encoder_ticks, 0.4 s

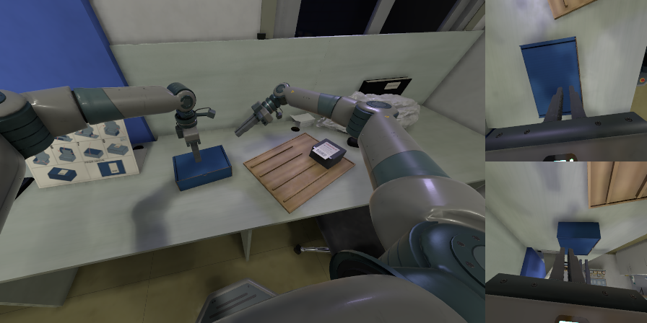R joints 81 46 -87 68 -44 66 -73, 728 -225 155, 5 79 -62, -99 11 7, 8. L joints 98 10 -104 82 99 -79 -19, 650 -17 135, 2 0 -100, -100 -2 -2, 16. Torso joints 636. Base. Head -20 46. Camera 132 -29 612, 65 -24 -72, -34 -94 0
2971,2569,1058,2822,1549,2802,1215,8,3168,2162,865,2976,3172,1154,1833,16,636,0,0,2048,1819,2570

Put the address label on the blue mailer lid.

2795,2843,1130,3064,1815,2586,1290,20,3173,2096,876,2769,3206,1114,1694,0,636,0,0,2048,1820,2570
